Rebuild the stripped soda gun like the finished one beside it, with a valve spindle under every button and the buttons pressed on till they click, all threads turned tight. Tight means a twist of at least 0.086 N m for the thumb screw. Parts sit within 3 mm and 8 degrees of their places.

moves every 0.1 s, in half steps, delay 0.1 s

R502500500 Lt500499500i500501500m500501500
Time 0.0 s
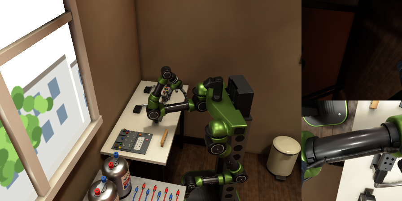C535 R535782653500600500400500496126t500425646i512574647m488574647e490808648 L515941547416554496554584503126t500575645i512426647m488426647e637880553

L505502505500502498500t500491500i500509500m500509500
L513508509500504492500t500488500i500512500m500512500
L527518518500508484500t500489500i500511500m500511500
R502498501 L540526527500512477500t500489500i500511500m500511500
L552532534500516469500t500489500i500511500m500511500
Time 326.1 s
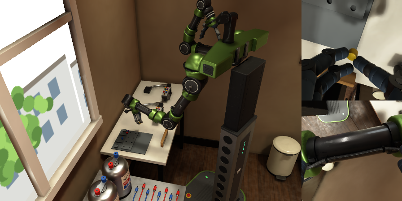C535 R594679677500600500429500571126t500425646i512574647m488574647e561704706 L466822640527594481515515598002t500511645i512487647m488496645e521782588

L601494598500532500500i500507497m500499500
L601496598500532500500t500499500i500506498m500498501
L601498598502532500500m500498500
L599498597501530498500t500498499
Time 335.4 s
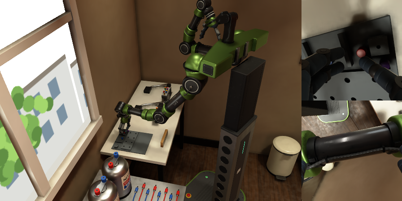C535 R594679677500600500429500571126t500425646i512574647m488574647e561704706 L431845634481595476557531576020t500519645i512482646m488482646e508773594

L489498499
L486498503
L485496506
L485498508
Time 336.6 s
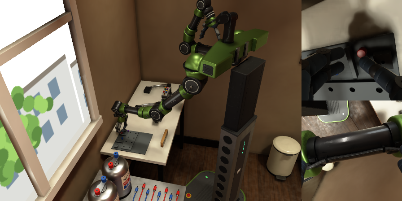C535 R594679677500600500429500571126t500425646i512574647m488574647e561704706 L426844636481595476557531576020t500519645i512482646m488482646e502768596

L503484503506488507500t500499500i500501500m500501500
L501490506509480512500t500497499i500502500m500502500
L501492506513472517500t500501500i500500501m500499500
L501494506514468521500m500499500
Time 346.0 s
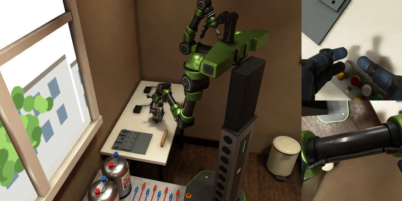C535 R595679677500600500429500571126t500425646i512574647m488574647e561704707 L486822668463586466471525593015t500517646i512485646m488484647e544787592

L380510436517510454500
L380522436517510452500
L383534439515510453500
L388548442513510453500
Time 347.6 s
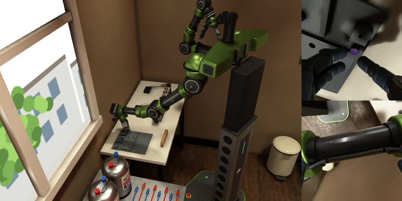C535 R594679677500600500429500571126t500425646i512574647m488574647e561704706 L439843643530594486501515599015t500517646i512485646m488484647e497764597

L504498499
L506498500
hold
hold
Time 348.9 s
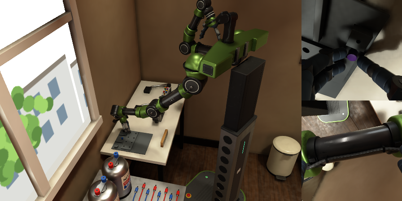C535 R594679677500600500429500571126t500425646i512574647m488574647e561704706 L439847643530594486501515599015t500516646i512485646m488484647e496763597

Lt500495500i500505500
Lt500495500m500505500
Li500502500m500506500
Lt500500499i500500499m500506500
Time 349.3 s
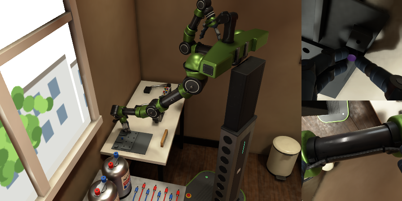C535 R594679677500600500429500571126t500425646i512574647m488574647e561704706 L439847643530594486501515599008t500513646i512487647m488487647e496763597

Lm500506499
Lm500507499
Lt500495499i500504499m500502499
Lt500492497i500507498m500503498
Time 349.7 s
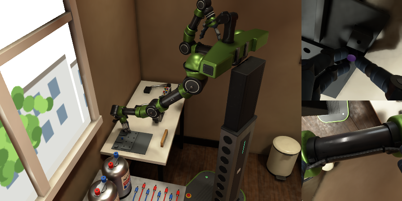C535 R594679677500600500429500571126t500425646i512574647m488574647e561704706 L439847643530594486501515599007t500513645i512487646m488492647e496763598

hold
L504498501t500494498i500507498
L506480500t500497500m500499501
L511462503500504500500m500498501
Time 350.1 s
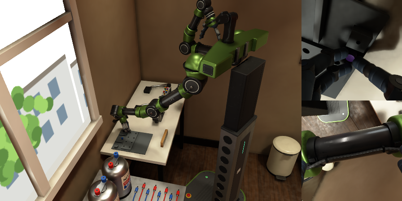C535 R594679677500600500429500571126t500425646i512574647m488574647e561704706 L439847643530594486501515599003t500510644i512487647m488494645e496763598

L528442513500512500500t500499500i500505498m500499500
L552432526500520500500
L574424541500526500500m500501500
L593420549500532500500t500497499m500501500
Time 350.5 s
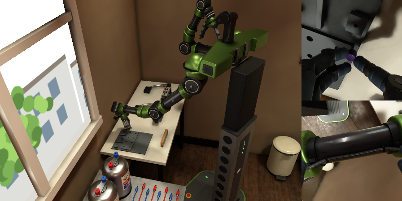C535 R594679677500600500429500571126t500425646i512574647m488574647e561704706 L442840645529594484506514599004t500511646i512487647m488493646e501767597

L603418556500534500500t500496498
L610422559498536499500t500495498i500505498m500502499
L615432562498536499500i500506498
L620444564500536498500t500495498i500507498m500502499
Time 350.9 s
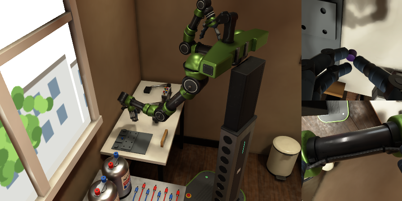C535 R594679677500600500429500571126t500425646i512574647m488574647e561704706 L458827654525595479524515596003t500511645i512487647m488494646e511773599

L625458567500536498500
L627470569500536498500
L627482571500534498500
L627492569500534498500t500497499
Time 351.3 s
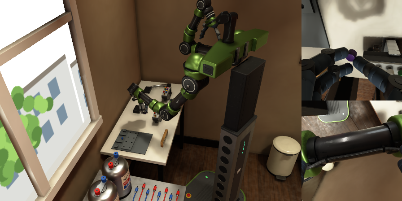C535 R594679677500600500429500571126t500425646i512574647m488574647e561704706 L477819665520594474544515589002t500510645i512487647m488495645e520776604

L615500563500532500500t500499500i500505498m500498501
L600510553500528500500
L570524538502520500500
L543534522501514498500
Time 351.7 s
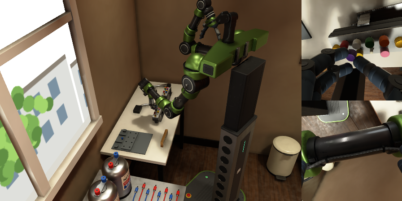C535 R595679677500600500429500571126t500425646i512574647m488574647e561704706 L496819677515594470559516579003t500511645i512487647m488494645e527776609

L520528507
L509516502
hold
hold
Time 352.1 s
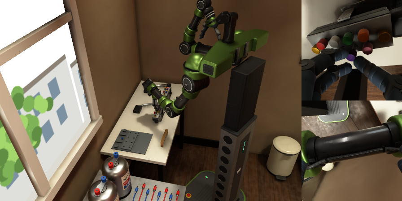C535 R595679677500600500429500571126t500425646i512574647m488574647e561704706 L502823680514594469564515575004t500511646i512487647m488494646e529776610

hold
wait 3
L499498496
hold
hold
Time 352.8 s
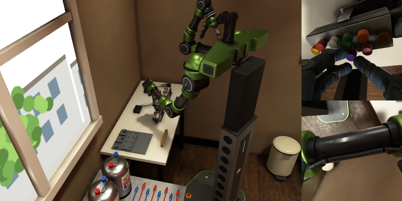C535 R595679677500600500429500571126t500425646i512574647m488574647e561704706 L502824680514594470564515575004t500511646i512487647m488494646e529776610

hold
L502500500500492500500
L502500500500484500500
L502500500500484500500
L502502500
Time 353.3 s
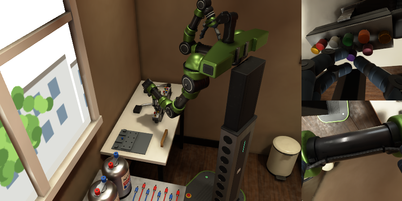C535 R595679677500600500429500571126t500425646i512574647m488574647e561704706 L502824680515594470563515577004t500511646i512487647m488494646e529776610

L503504497
L501506498
L501508498
L501508498
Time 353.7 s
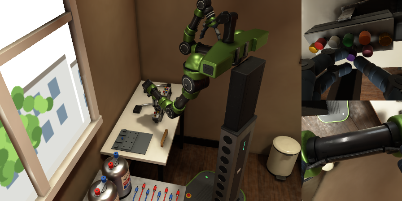C535 R595679677500600500429500571126t500425646i512574647m488574647e561704706 L502825680516594471558515580004t500511646i512487647m488494646e529777609

hold
hold
hold
hold
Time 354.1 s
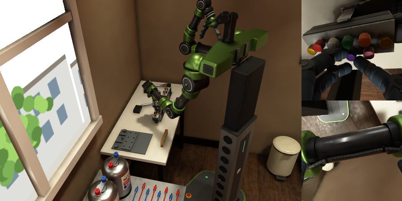C535 R595679677500600500429500571126t500425646i512574647m488574647e561704706 L502826680516594471558515580004t500511646i512487647m488494646e529777609

hold
hold
hold
Li500503499
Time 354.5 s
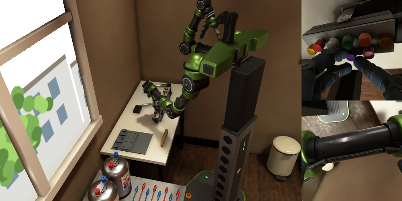C535 R595679677500600500429500571126t500425646i512574647m488574647e561704706 L502826680516594471558515580004t500511646i512487647m488494646e529777609

Lt500499500i500501500
Lt500501500i500499500
Lt500502500i500498500m500498500
Lt500504500i500497500m500496500
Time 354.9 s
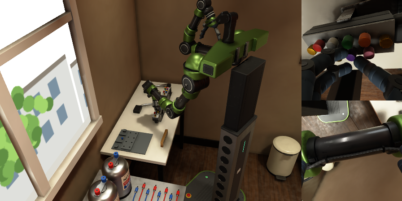C535 R595679677500600500429500571126t500425646i512574647m488574647e561704706 L502826680516594471558515580004t500512646i512486647m488494646e529777609

Lt500504500i500496500m500495500
Lt500504500i500498500
Lt500503500
hold
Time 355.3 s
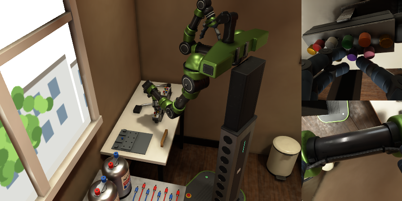C535 R595679677500600500429500571126t500425646i512574647m488574647e561704706 L502826679516594471558515580012t500515646i512483647m488490646e529777609

L502492500502500501500t500502500
L500484498505500503500t500501500
L499476494507506504500i500501500
L494470491510512506500t500499500m500498500
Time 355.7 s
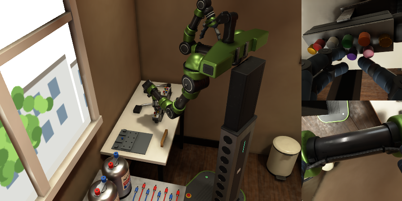C535 R595679677500600500429500571126t500425646i512574647m488574647e561704706 L502825680516595472558514580014t500518646i512483647m488489646e530777609

L488468485515520509500m500497501
L480472476520528513500
L472482470521534517500m500498501
L464490466521538519500
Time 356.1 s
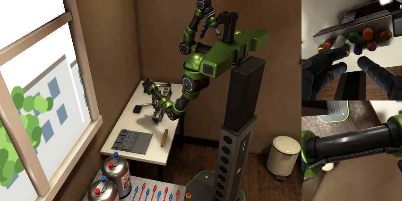C535 R595679677500600500429500571126t500425646i512574647m488574647e561704706 L500821678510597477563512576014t500517646i512484647m488487646e531779606

L462496464522538521500m500499500
L461498462522538523500
L461498462521538526500m500499500
L461498462520538528500
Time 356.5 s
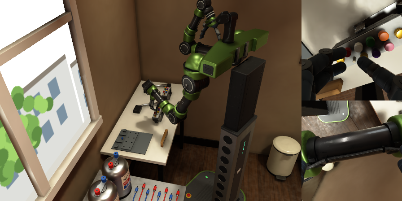C535 R595679677500600500429500571126t500425646i512574647m488574647e561704707 L493819673493599490578511561015t500517646i512484647m488485647e533782599

L462498464518536529500
L463500462516536529500
L463500462512536532500
L461500462510536532500
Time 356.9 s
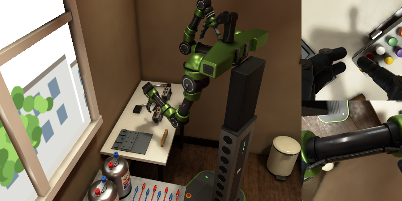C535 R595679677500600500429500571126t500425646i512574647m488574647e561704707 L486819667477597504587519545015t500517646i512484647m488485647e536785592

L460500463508536533500
L459502461505536534500
L457502461501536535500
L457504459498538533500
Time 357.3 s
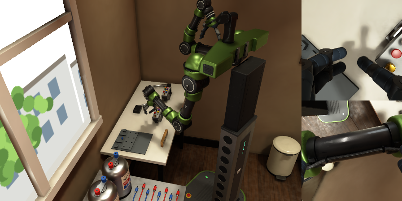C535 R594679677500600500429500571126t500425646i512574647m488574647e561704707 L479819661461591516590534528015t500517646i512484647m488485647e540787586

L457504459494538533500
L455506460492538533500
L455508460488538532500
L455510460485536529500
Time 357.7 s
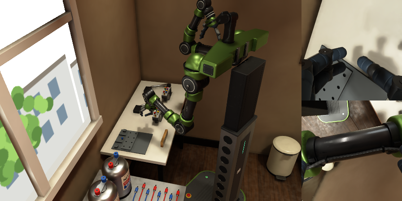C535 R594679677500600500429500571126t500425646i512574647m488574647e561704707 L471820655449583524586551507015t500517646i512484647m488485647e543789581

L455510460480536528500
L455512460477538524500
L453516460474538521500
L453516460473538517500
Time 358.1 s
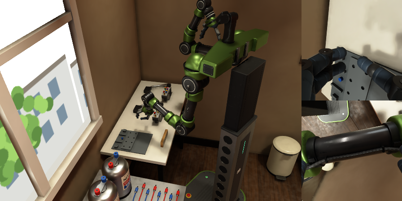C535 R594679677500600500429500571126t500425646i512574647m488574647e561704707 L463822648442577527576563484015t500517646i512484647m488485647e544789579

L453518460470538514500
L455518462469538510500
L456518464467538508500
L456520464468538504500
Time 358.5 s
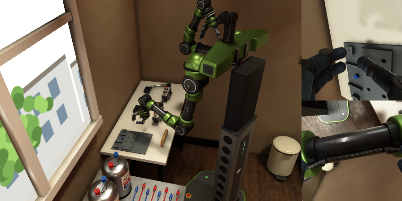C535 R594679677500600500429500571126t500425646i512574647m488574647e561704707 L456825643441576528565565461015t500517646i512484647m488485647e542789580

L456522464468538502500
L456522466468536498500
L458524465467536494500
L459522467469536491500
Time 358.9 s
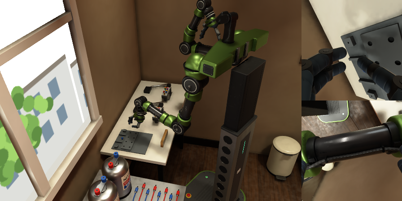C535 R594679677500600500429500571126t500425646i512574647m488574647e561704707 L447829636447580526551555434015t500517646i512484647m488485647e537787582

L461522469468536488500
L462520471469536485500
L462522471471536483500
L462522471472538480500
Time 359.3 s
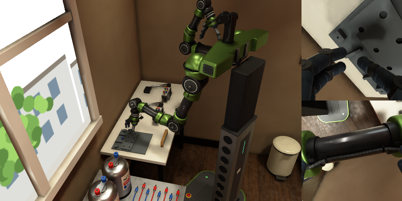C535 R594679677500600500429500571126t500425646i512574647m488574647e561704707 L441833631457588521538539416015t500517646i512484647m488485647e530785586

L462520471474538480500
L462520471476538479500
L462522471478538479500
L464526472478538477500
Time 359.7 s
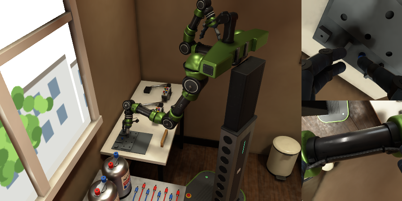C535 R594679677500600500429500571126t500425646i512574647m488574647e561704707 L434837626472595515522522405015t500517646i512484647m488485647e521781589

L472526480481532476500
L482524488483524473500
L492518494487514474500
L497512497488508478500
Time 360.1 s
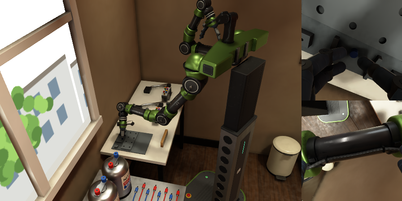C535 R594679677500600500429500571126t500425646i512574647m488574647e561704707 L429842622488599508506509401015t500517646i512484647m488485647e511775593

L502506500492504485500
L502500500
hold
hold
